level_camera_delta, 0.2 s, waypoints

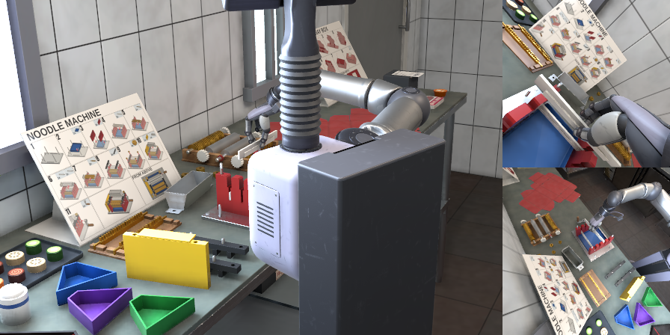R 1 542 1630, -1 100 0, -86 -1 51, 5, tips 12 31 105, 21 48 105, 6 49 105, -8 37 46. Base. Camera 714, -1 35 94, 100 3 0

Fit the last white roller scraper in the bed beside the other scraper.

R509511507500500500495t503516494i498492497m499494498r500500500 B500500500
